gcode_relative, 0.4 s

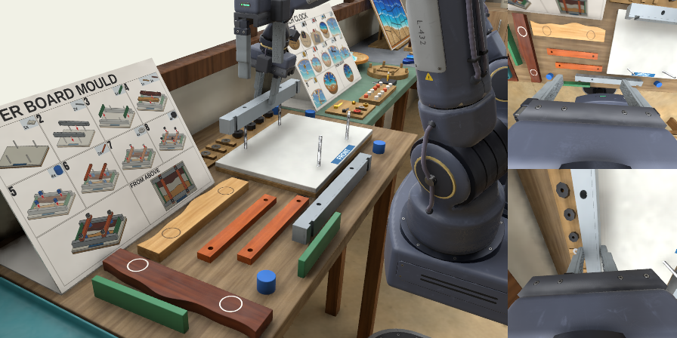R 564 -124 133, 17 -1 -99, -99 0 -17, 30. L 422 146 296, 0 0 -100, 0 -100 0, 110. Base. Camera 5 892 515, 45 -77 -45, -86 -50 0

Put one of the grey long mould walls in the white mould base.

T1 G91 G1 X-0.4 Y-0.4 Z-7.2 A0.0 B0.0 C0.0 S0.0
